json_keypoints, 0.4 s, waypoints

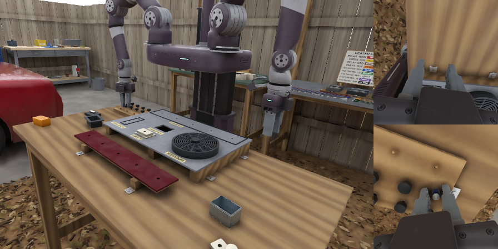R 106 -403 33, 0 0 -100, 50 -86 0, 23. L 102 431 134, 0 0 -100, 100 -6 0, 38. Base. Camera 834 717 413, -70 -63 -35, -68 73 5
{"right": {"points": [106.2, -403.8, 152.9, 95.5, -384.7, 32.9, 117.3, -422.2, 32.9]}, "left": {"points": [102.0, 430.1, 253.7, 131.3, 428.7, 133.7, 73.1, 432.3, 133.6]}, "base": [0.0, 0.0, 0.000]}

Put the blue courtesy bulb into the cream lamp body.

{"right": {"points": [107.6, -402.5, 158.9, 102.8, -393.5, 38.9, 112.9, -410.7, 38.9]}, "left": {"points": [101.7, 430.8, 253.6, 131.4, 429.4, 133.7, 73.2, 433.3, 133.4]}, "base": [0.4, -0.4, 0.000]}
